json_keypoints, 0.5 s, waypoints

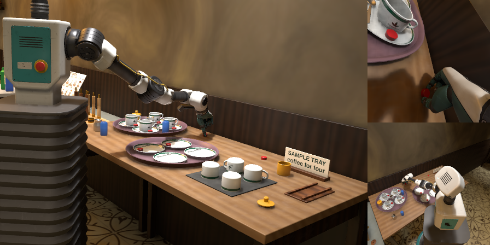R 507 -666 815, -1 -26 -96, 100 -7 0, 11, tips 15 28 124, 15 64 126, 7 43 73, -10 40 65, -21 40 59. Base. Camera -1527 -555 1320, 98 0 -22, 1 -100 5
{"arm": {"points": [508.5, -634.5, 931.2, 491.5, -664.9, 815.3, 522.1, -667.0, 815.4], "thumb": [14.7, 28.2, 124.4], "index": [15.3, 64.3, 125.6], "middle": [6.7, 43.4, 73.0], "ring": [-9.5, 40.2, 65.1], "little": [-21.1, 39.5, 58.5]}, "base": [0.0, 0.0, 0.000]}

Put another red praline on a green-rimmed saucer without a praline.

{"arm": {"points": [508.2, -633.7, 953.4, 496.1, -664.2, 837.5, 516.0, -665.6, 837.6], "thumb": [15.7, 36.2, 122.5], "index": [16.0, 56.2, 124.2], "middle": [6.8, 43.5, 67.1], "ring": [-10.4, 41.2, 60.1], "little": [-21.2, 40.6, 54.4]}, "base": [0.0, -0.1, 0.000]}
